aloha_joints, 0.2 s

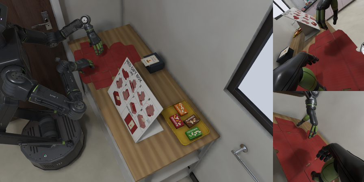R joints 57 34 -80 130 12 -77 67, 422 -7 92, 29 12 -95, 85 42 32, 43, tips 15 18 124, 21 77 125, 4 76 125, -12 77 122, -27 79 109. L joints 43 19 -13 78 61 -101 -57, 535 185 70, -1 0 -100, -21 98 0, 96, tips 15 9 124, 21 -102 126, 4 -102 125, -13 -103 122, -28 -101 104. Torso joints 394. Base. Camera 284 -1075 1188, 27 55 -79, 91 -41 3
[0.758, 0.340, -0.221, 1.361, 1.062, -1.759, -1.000, 1.00, 0.015, 0.009, 0.124, 0.021, -0.102, 0.126, 0.004, -0.102, 0.125, -0.013, -0.103, 0.122, -0.028, -0.101, 0.104, 0.992, 0.590, -1.404, 2.274, 0.206, -1.341, 1.165, 0.45, 0.015, 0.018, 0.124, 0.021, 0.077, 0.125, 0.004, 0.076, 0.125, -0.012, 0.077, 0.122, -0.027, 0.079, 0.109, 0.394, 0.000, 0.000, 0.000]

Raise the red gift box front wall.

[0.724, 0.336, -0.233, 1.321, 1.051, -1.707, -1.055, 1.00, 0.015, 0.009, 0.124, 0.021, -0.103, 0.125, 0.004, -0.102, 0.125, -0.013, -0.103, 0.122, -0.028, -0.101, 0.104, 0.900, 0.497, -1.467, 2.281, -0.021, -1.435, 1.242, 0.46, 0.015, 0.018, 0.124, 0.021, 0.077, 0.125, 0.004, 0.076, 0.125, -0.012, 0.077, 0.122, -0.027, 0.079, 0.109, 0.394, 0.000, 0.000, 0.000]
